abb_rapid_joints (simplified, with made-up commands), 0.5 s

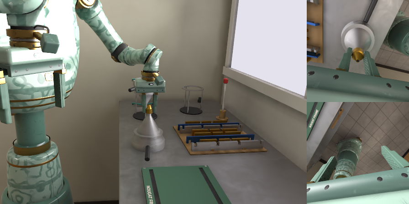R joints 75 55 -83 118 -135 108 -151, 377 -237 307, 0 0 -100, 0 -100 0, 110. L joints 4 43 -23 116 82 -120 -154, 317 302 154, 0 0 -100, -76 -65 0, 29. Torso joints 556. Base. Camera 827 -551 473, -48 83 -28, 86 51 3
T_ROB_R: MoveAbsJ [75.4,55.0,-83.5,118.5,-135.1,107.8,-151.4], v10, fine, tool0;
T_ROB_R: g_MoveTo 110.0;
T_ROB_L: MoveAbsJ [4.3,43.2,-22.6,116.1,82.4,-120.5,-154.2], v10, fine, tool0;
T_ROB_L: g_MoveTo 29.3;
Set_torso [556.2];
Set_base [0.0,0.0,0.0];

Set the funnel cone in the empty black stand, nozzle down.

T_ROB_R: MoveAbsJ [75.5,55.0,-83.5,118.5,-135.0,107.9,-151.4], v10, fine, tool0;
T_ROB_L: MoveAbsJ [3.6,42.7,-21.8,116.1,82.1,-120.7,-152.0], v10, fine, tool0;
T_ROB_L: g_MoveTo 36.9;
Set_base [0.0,-0.1,0.0];
